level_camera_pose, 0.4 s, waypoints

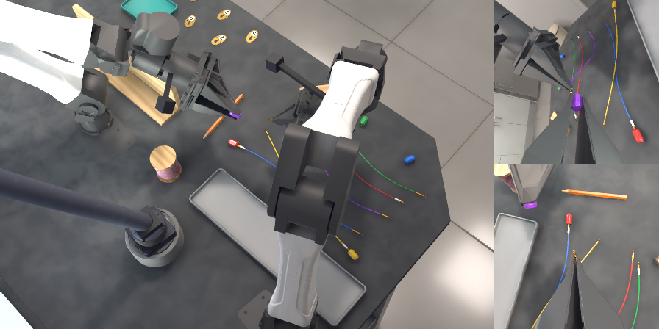R -34 960 577, -55 82 15, 31 3 95, 2. L -112 926 574, 85 43 -29, -51 81 -30, 11. Camera 1073, -8 89 45, 100 9 0
R492740394445582515531503595002 L472731393585543471449581470011

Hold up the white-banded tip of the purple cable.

R493737392441578518530501595000 L479732396585543471449581470008
